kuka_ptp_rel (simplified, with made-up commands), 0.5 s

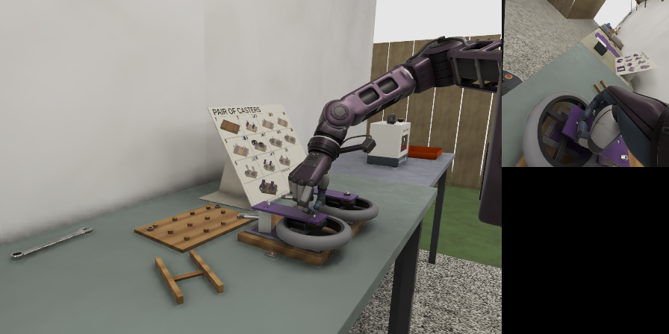R joints 104 41 -124 109 126 -36 -55, 420 -56 81, 0 -1 -100, -12 99 -1, 3, tips 15 27 90, 15 48 92, 6 36 56, -8 34 51, -17 33 46. Torso joints 641. Base. Camera 18 457 307, 73 -65 -21, -66 -75 1

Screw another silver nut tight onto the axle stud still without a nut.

PTP_REL {A1 2.72, A2 2.41, A3 -3.91, A4 11.73, A5 -52.27, A6 8.08, A7 72.58}
GRIP(0.0)
SET_middle({middle_x 0.0, middle_y 1.0, middle_z -1.9})
SET_ring({ring_x 0.2, ring_y 0.9, ring_z -2.7})
SET_little({little_x -0.6, little_y -0.2, little_z -2.0})
SET_torso({t1 2.1})
